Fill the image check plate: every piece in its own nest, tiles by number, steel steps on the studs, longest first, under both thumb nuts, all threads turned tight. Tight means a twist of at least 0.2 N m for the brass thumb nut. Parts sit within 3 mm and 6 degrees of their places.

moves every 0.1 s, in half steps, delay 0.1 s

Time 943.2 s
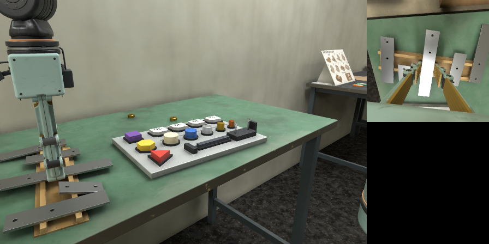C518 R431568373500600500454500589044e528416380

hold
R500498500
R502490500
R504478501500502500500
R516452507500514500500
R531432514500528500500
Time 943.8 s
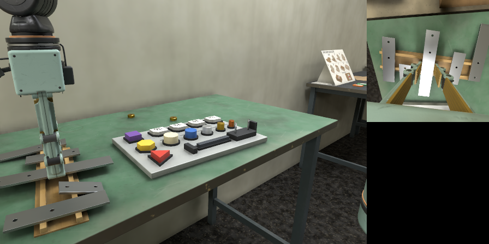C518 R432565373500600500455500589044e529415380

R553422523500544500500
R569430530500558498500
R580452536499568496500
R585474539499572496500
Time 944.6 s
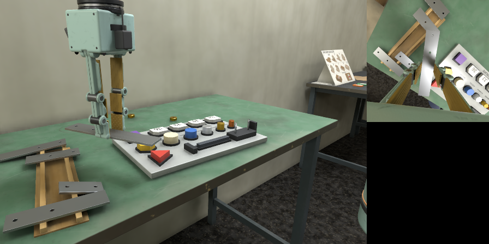C518 R462549387498600500546501589044e552388387

R591496540499576496500
R589496540501576494500
R589496540501576494500
R589498540501576494500
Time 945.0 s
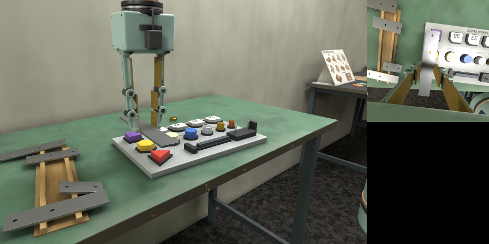C518 R482548396498600500587502548044e563379392

R589498540499576496500
R589496538500574498500
R591496540501574496500
R589496540501576496500
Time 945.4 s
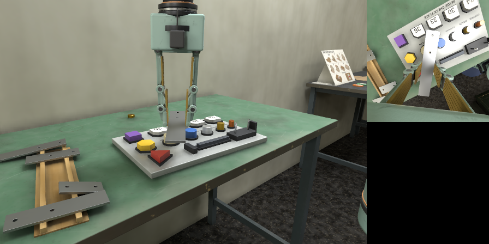C518 R501548404498600499600502493044e573371397

R589498540501576496500
R589498538499576496500
R582498535499570496500
R573498533501562496500
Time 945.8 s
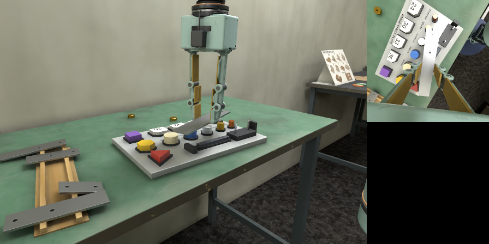C518 R520548413498600499580501439044e583365402

R555500524501546496500
R536502516501530496500
R516512507501514496500
R507516503501506496500
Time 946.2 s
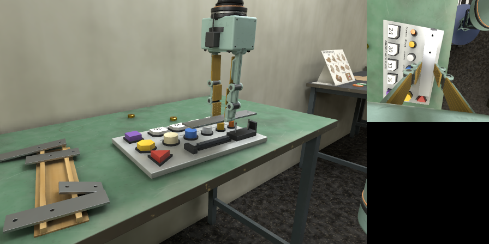C518 R531549417499600499557500418044e590362405

R502514502
R500506500
R500500500500500502500
hold
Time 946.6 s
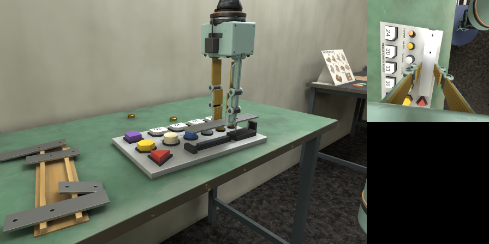C518 R531552418500600500556500417044e586364406

hold
R500498500
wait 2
R500500500
R500502502
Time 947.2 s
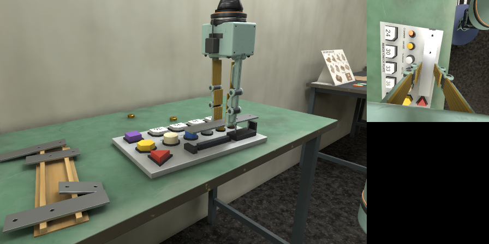C518 R531552418500600500556500417044e586364406

R500504502
R500506502
R498508500
R498506500
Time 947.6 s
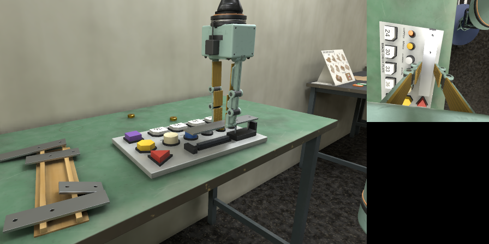C518 R531554418500600500556500417044e585365406

R500502500
hold
R500498500498500502500
R500498500
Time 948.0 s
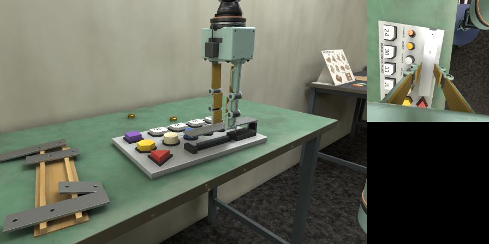C518 R531555418500600500556500417044e584365406

hold
hold
R500500500
R500504500
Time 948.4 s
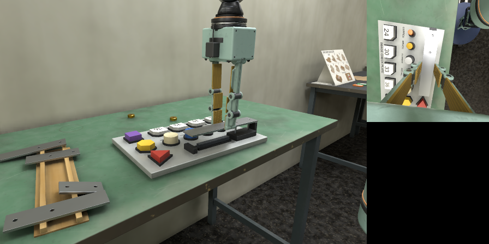C518 R531555418499600499556500417044e584365407

R500510500
R500516500
R500522500
R500522500
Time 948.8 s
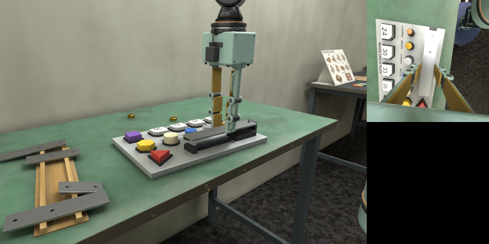C518 R531558418499600499556500417044e582367407

R500518500
R500512500
hold
R502500500
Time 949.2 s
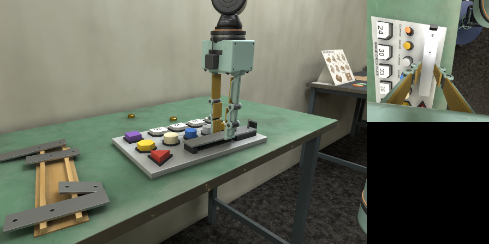C518 R531562418499600499556500417044e578369408

hold
R500498500
hold
hold
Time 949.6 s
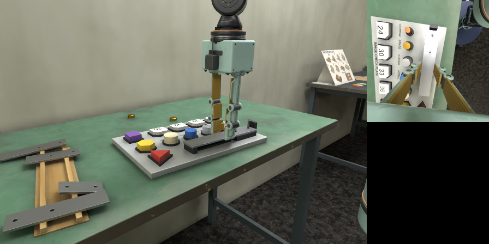C518 R531562418499600499556500417044e578369408

R500500500500500500522
hold
hold
hold
hold
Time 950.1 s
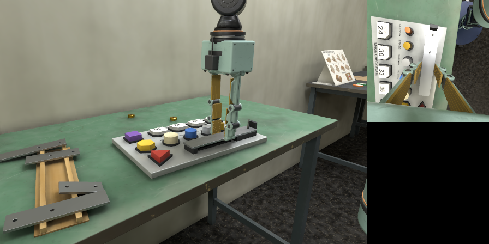C518 R531562418499600500556500417053e577370408

hold
R500498500
R500490500500498500500
R496480499500496500500
